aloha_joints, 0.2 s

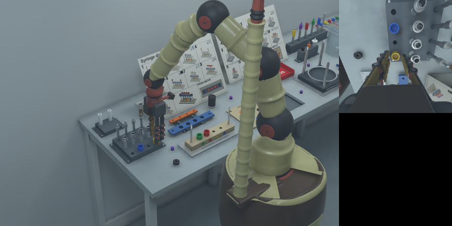R joints -22 18 30 100 0 32 -70, 509 195 70, -1 0 -100, 100 4 -1, 35. Torso joints 268. Base. Camera -969 1108 1460, 67 -45 -59, -56 -83 -1
[-0.385, 0.307, 0.532, 1.753, 0.001, 0.551, -1.230, 0.26, 0.268, 0.000, 0.000, 0.000]

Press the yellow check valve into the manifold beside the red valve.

[-0.383, 0.330, 0.544, 1.744, 0.001, 0.525, -1.233, 0.26, 0.268, 0.000, 0.000, 0.000]
